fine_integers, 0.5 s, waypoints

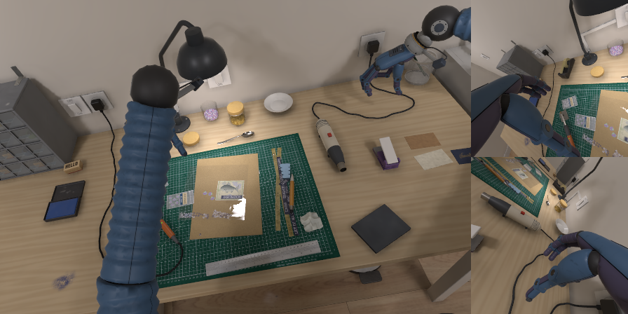R 562 -671 867, 0 0 -100, 90 44 0, 72, tips 15 -4 144, 24 83 142, 6 83 142, -8 32 71. L 891 -68 1031, 0 0 -100, -100 0 0, 116, tips 15 27 139, 23 -111 142, 6 -111 142, -11 -112 137. Camera 358 172 1574, 49 -42 -77, -77 -61 -16
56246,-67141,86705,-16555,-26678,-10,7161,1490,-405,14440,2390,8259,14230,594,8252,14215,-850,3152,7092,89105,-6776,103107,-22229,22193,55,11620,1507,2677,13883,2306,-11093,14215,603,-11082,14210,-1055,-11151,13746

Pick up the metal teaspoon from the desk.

58434,-65435,86497,-11246,-29307,-23,3826,1510,957,14380,2392,6169,14232,591,6122,14219,-879,3172,7123,89053,-6779,103111,-22227,22203,24,11620,1507,2677,13883,2306,-11093,14215,603,-11081,14210,-1055,-11150,13746
